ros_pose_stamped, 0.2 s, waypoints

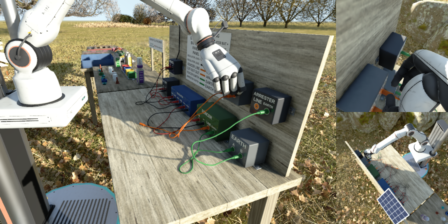R 812 -83 241, 30 26 -92, 36 -92 -15, 8, tips 24 45 154, 25 89 156, 9 61 105, -14 58 94, -30 56 85. Base. Camera 520 -806 495, 6 91 -42, 100 -7 0
pose: {position: {x: 0.8120, y: -0.0828, z: 0.2409}, orientation: {x: -0.965, y: -0.166, z: -0.175, w: 0.106}}
gripper: {position: 0.0083}
thumb: {thumb_x: 0.0243, thumb_y: 0.0454, thumb_z: 0.1545}
index: {index_x: 0.0249, index_y: 0.0886, index_z: 0.1565}
middle: {middle_x: 0.0089, middle_y: 0.0614, middle_z: 0.1052}
ring: {ring_x: -0.0140, ring_y: 0.0575, ring_z: 0.0937}
little: {little_x: -0.0301, little_y: 0.0557, little_z: 0.0847}
base: {forward: 0.0000, left: 0.0000, turn_left: 0.000}

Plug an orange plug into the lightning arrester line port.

pose: {position: {x: 0.8059, y: -0.0816, z: 0.2476}, orientation: {x: -0.955, y: -0.187, z: -0.217, w: 0.070}}
thumb: {thumb_x: 0.0243, thumb_y: 0.0450, thumb_z: 0.1545}
index: {index_x: 0.0246, index_y: 0.0888, index_z: 0.1561}
middle: {middle_x: 0.0091, middle_y: 0.0619, middle_z: 0.1048}
ring: {ring_x: -0.0140, ring_y: 0.0575, ring_z: 0.0930}
little: {little_x: -0.0305, little_y: 0.0558, little_z: 0.0844}
